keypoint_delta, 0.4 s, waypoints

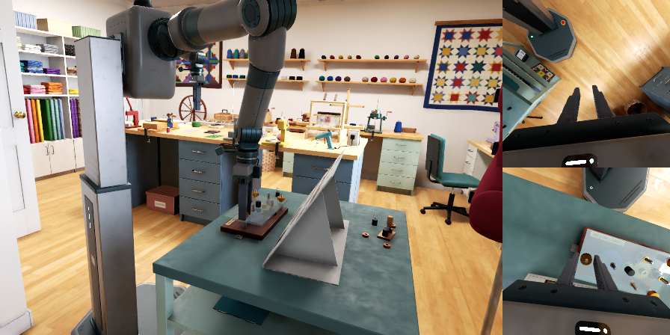R -5 374 920, 0 100 0, 26 0 97, 37. L -288 103 1714, 0 100 0, -46 0 89, 31. Base. Camera 442, 1 24 97, 100 -4 0

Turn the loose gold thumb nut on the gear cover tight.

R500500499551500511449500489 L500500500 B500500500
